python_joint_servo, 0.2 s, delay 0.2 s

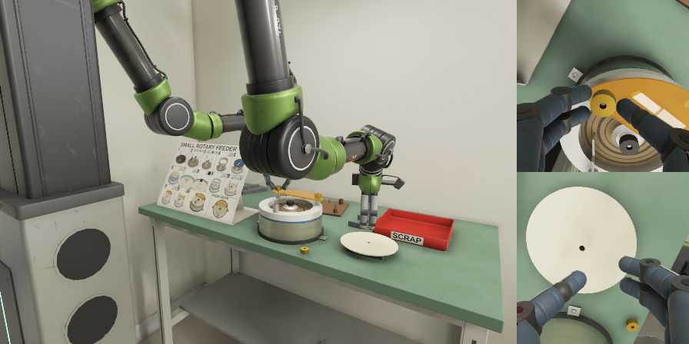R joints 10 5 87 22 -58 145, 558 -266 99, 0 0 -100, -94 -33 0, 31, tips 0 -25 145, 12 24 147, -12 24 147. L joints -11 23 69 28 -69 128, 629 71 139, -3 6 -100, 52 -85 -7, 24, tips 0 22 146, 12 -19 147, -12 -19 146. Torso joints 826. Base. Camera -274 -501 409, 79 58 -20, 59 -81 -1
right.servo_j([0.167, 0.088, 1.521, 0.376, -1.004, 2.538])
right.gripper.move(0.031)
right.move_thumb(0.000, -0.025, 0.145)
right.move_index(0.012, 0.024, 0.147)
right.move_middle(-0.012, 0.024, 0.147)
left.servo_j([-0.195, 0.407, 1.213, 0.486, -1.199, 2.233])
left.gripper.move(0.024)
left.move_thumb(0.000, 0.022, 0.146)
left.move_index(0.012, -0.019, 0.147)
left.move_middle(-0.012, -0.019, 0.146)
torso.move(0.826)
base.move(0.000, 0.000, 0.000)

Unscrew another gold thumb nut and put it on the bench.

right.servo_j([0.167, 0.087, 1.522, 0.377, -1.005, 2.538])
right.move_thumb(0.000, -0.024, 0.145)
left.servo_j([-0.170, 0.594, 0.910, 0.614, -1.700, 1.276])
left.gripper.move(0.031)
left.move_thumb(0.000, 0.025, 0.146)
left.move_index(0.012, -0.024, 0.147)
left.move_middle(-0.012, -0.023, 0.146)
